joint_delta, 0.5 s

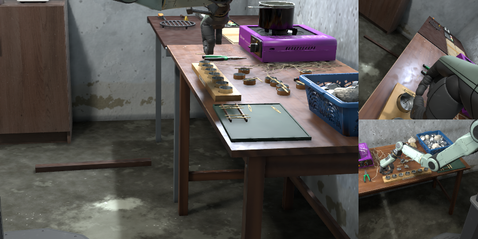R joints -21 32 57 36 -72 -67, 628 348 54, 0 4 -100, 13 99 4, 0, tips 22 46 129, 25 65 131, 8 53 85, -13 49 76. Torso joints 675. Camera 128 -1586 480, 19 93 -31, 98 -20 1

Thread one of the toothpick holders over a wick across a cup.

R501502475504521489500t500502499i500498499m500500500r500500501
